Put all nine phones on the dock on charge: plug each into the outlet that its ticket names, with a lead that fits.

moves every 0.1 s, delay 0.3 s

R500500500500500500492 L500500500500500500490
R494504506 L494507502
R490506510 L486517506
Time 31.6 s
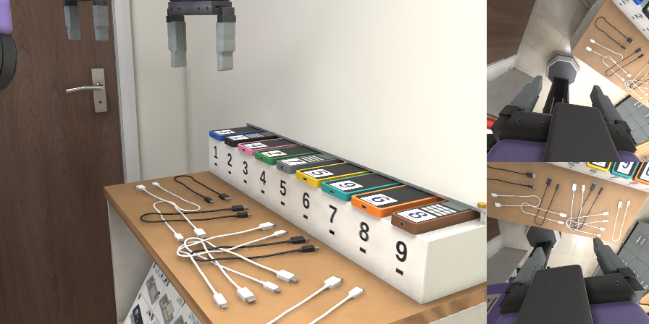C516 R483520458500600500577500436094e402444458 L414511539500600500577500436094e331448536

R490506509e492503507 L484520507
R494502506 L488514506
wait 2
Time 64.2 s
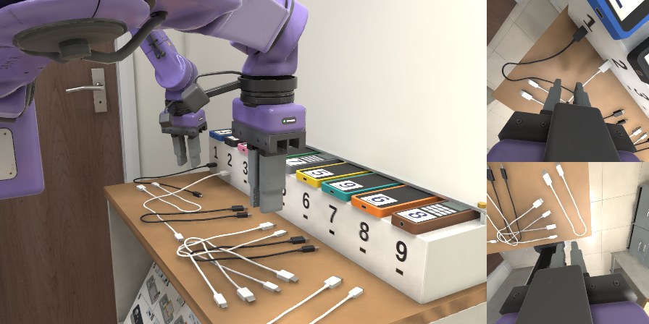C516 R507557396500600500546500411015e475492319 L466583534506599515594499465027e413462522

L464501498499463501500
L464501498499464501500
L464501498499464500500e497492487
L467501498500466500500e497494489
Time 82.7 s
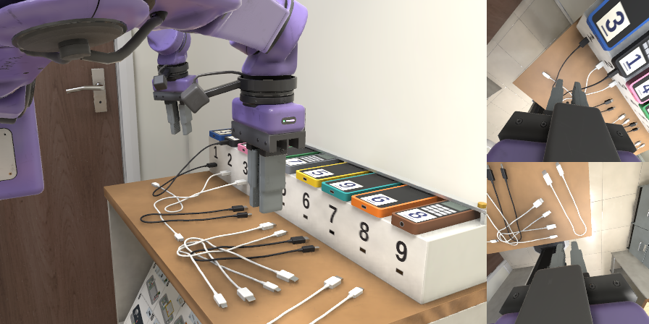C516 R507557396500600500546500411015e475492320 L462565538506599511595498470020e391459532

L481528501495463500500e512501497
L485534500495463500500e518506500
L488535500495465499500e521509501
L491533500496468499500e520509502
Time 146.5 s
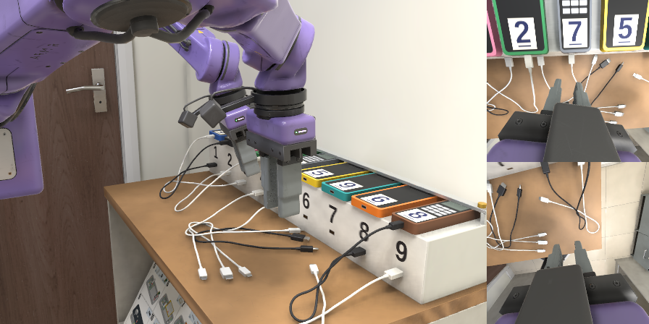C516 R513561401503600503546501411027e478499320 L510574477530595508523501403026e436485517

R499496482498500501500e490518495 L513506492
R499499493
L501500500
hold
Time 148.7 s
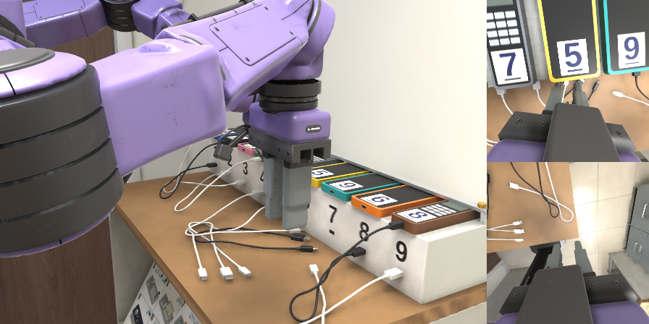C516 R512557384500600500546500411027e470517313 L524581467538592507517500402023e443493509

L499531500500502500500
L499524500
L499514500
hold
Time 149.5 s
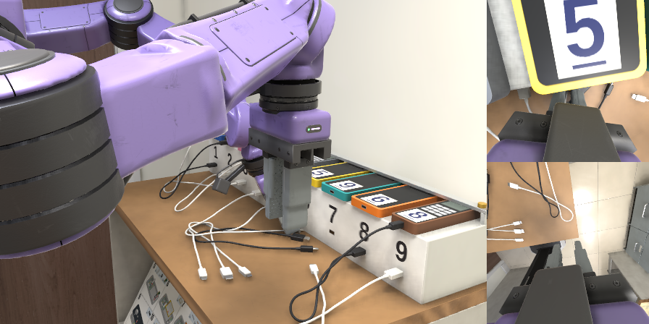C516 R512557384500600500546500411027e470517313 L523596467538592505513500401015e445501508

hold
hold
hold
hold
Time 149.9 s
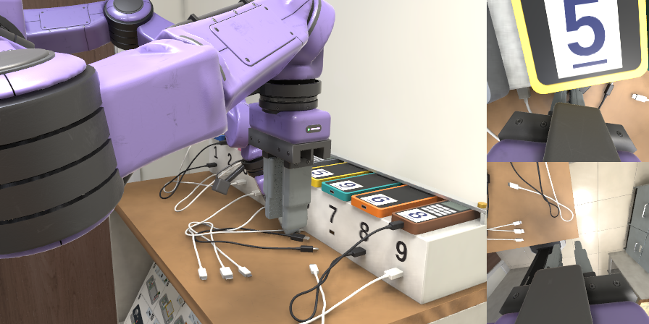C516 R512557384500600500546500411027e470517313 L523596467538592505513500401011e445501508

L500486501
L499471501
L496456506500499500500e489473513
L492450513500497499500e485469518
L483450527500494500500e477464527
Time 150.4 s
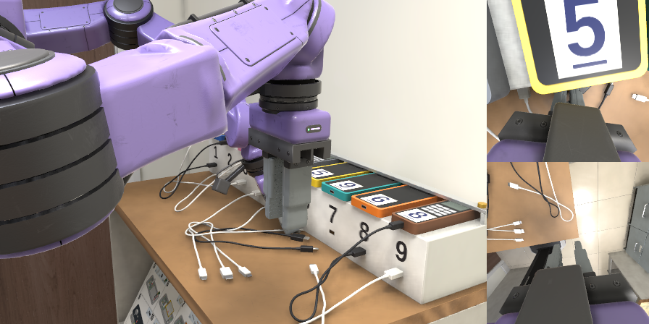C516 R512557384500600500546500411027e470517313 L523594467538592505513500401011e445499508

L474453540500491500500e470461532
L467458550500489500500e463461536
L463463554500488500500e458465537
L463472554500488500500e458473534
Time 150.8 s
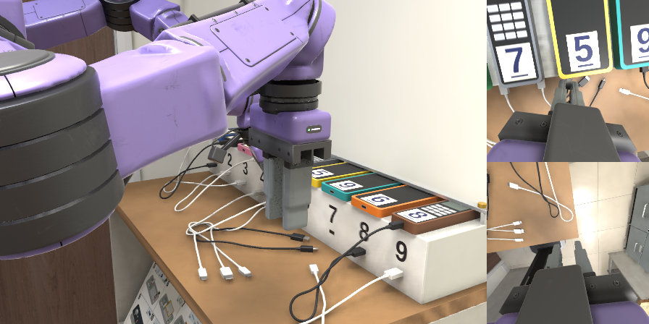C516 R512557384500600500546500411027e470517313 L520578473539592507517500402011e438487516

L465481551500489501500e461481531
L469490545500491501500e466488526
L472496542500492501500e469492523
L470500545501491500500e467495524
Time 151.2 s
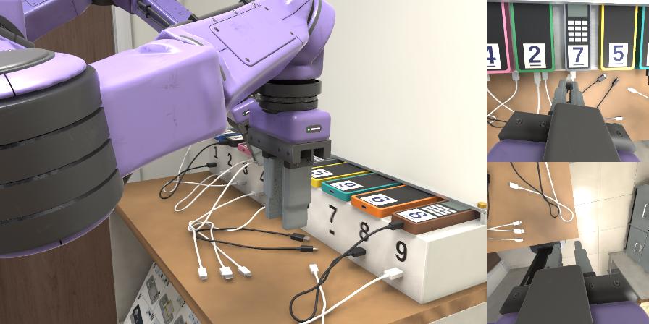C516 R512557385500600500546500411027e470517313 L508566490539591512530499405011e424477528

L468503549501490500500
L475511543501492500500
L487518532500494501500
L501518520500497501500
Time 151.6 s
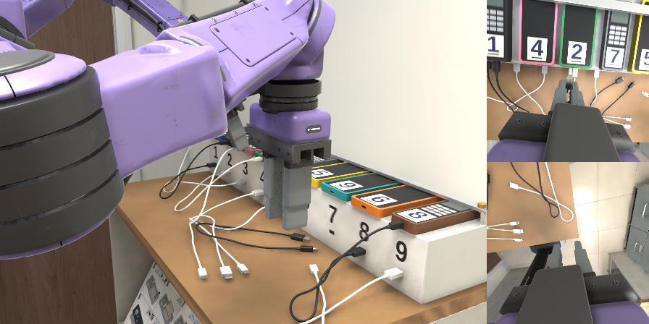C516 R512557384500600500546500411027e470517313 L498565505537592516540500408011e412475536

L510512512
L510506507
L505502503
hold
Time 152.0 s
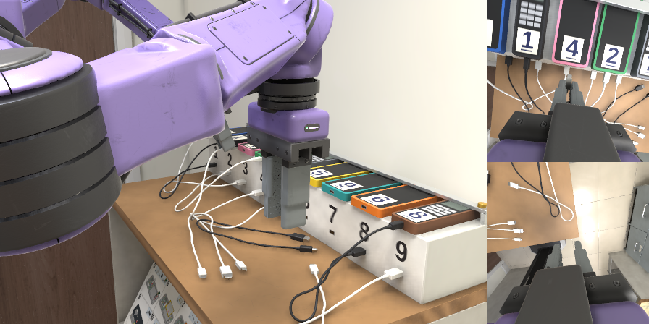C516 R512557385500600500546500411027e470517313 L493570516535592518546500411011e410477539

hold
hold
hold
hold
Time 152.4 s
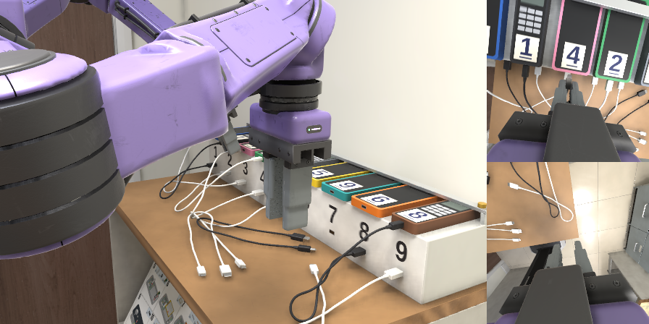C516 R512557385500600500546500411027e470517313 L495570517535592518546500411011e411478539

L501500500
L503500501
L505500502
L507500503
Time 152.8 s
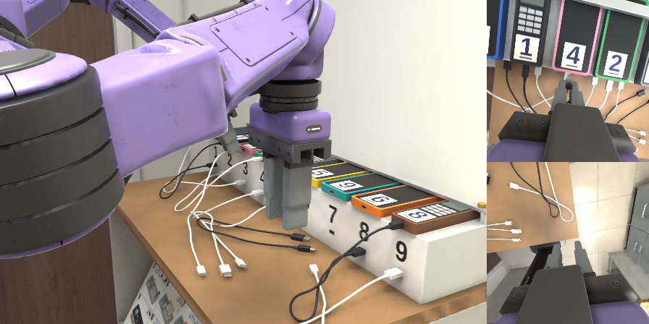C516 R512557384500600500546500411027e470517313 L495570517535592518546500411011e411478539

L508500505e503505501
L510500506e503506502
L511500506
L511500506
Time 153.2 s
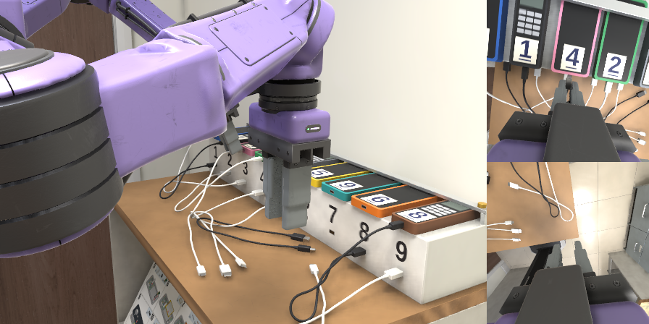C516 R512557384500600500546500411027e470517313 L497570517535592518546500411011e412478539

L509500505
L508500504
L503500502
L499500500
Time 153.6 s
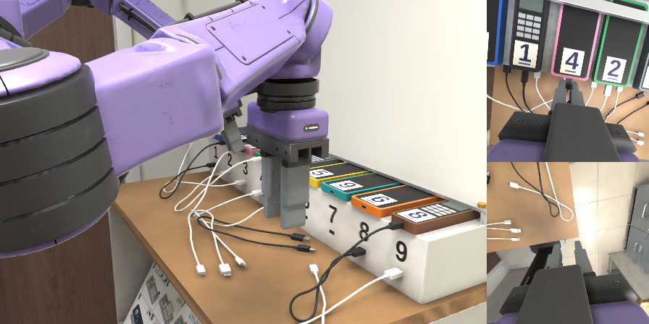C516 R512557384500600500546500411027e470517313 L498570518534592518546500411011e413480539

L498500500
hold
hold
hold
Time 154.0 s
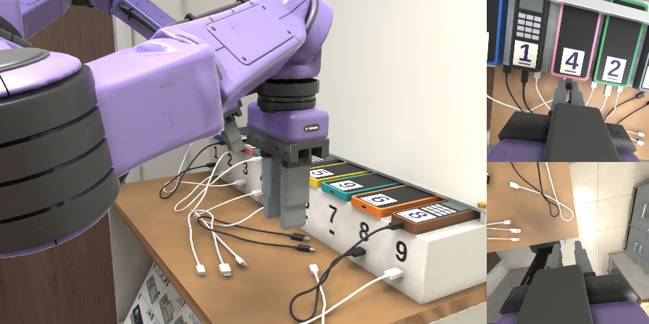C516 R512557384500600500546500411027e470517313 L498570518535592518546500411011e412479539

hold
hold
hold
hold
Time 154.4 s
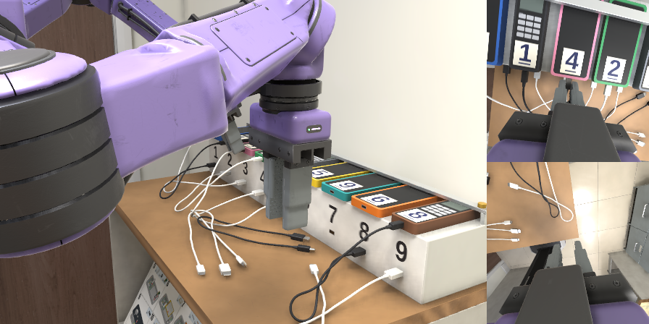C516 R512557384500600500546500411027e470517313 L498570518536592518546500411011e412479539

hold
hold
hold
hold
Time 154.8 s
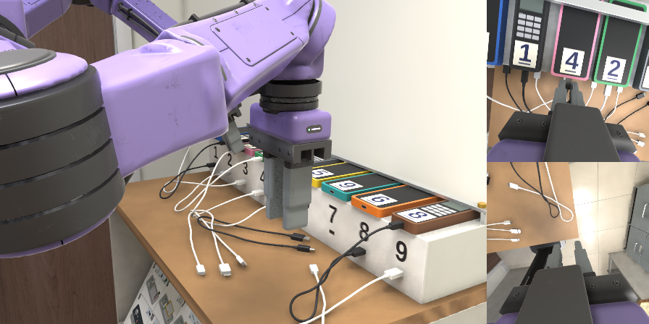C516 R512557384500600500546500411027e470517313 L498570518536592518546500411011e412479539

hold
L498500499500500500514
L498500499500500500512
hold
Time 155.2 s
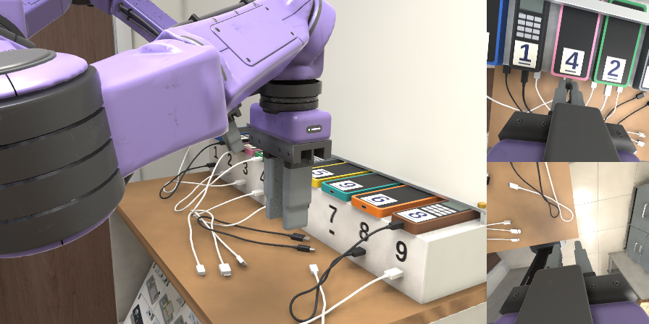C516 R512557384500600500546500411027e470517313 L498570518536592518546500411011e412479539

L500499500
hold
R503504509500503499500 L496492500
R505509520500507499497 L488482500499500502500
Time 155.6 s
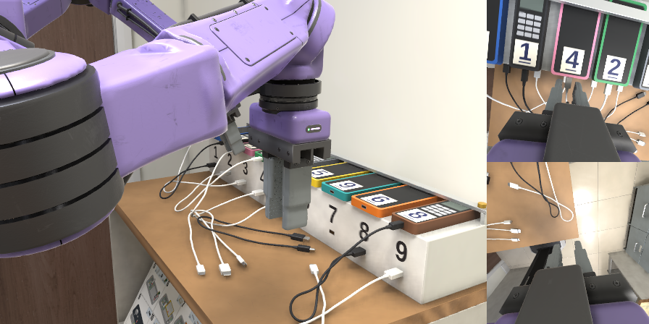C516 R512557384500600500546500411027e470517313 L497570518536592518546500411023e412479539

R509515535500513498500 L471478503498500505500e472491510
R512520548500518496500 L452481507496500509500e459494516
R515524557501521495500 L437487510494500512500e449498520
R517525562501522494500e543449559 L430490512493500514503e444502520
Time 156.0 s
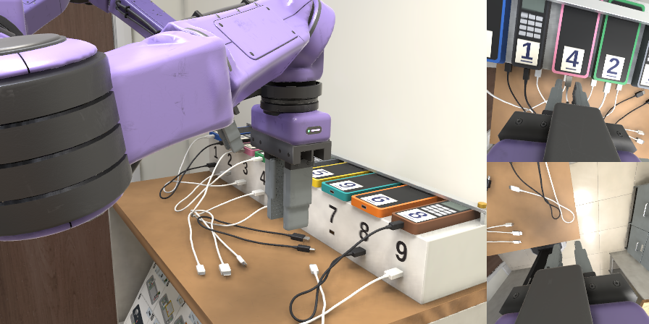C516 R513559388500600500541499409024e475509316 L495567518535592518546500411023e408476540

R517526564502523494500e541462566 L428491511492500514500e441506519
R517527565502523495497e538473572 L427491511493500515500e440511516
R516528565502523495500e533483575 L428490509493500515500e440515513
R516528565502523495496e528491576 L430491509493500515500e442520510
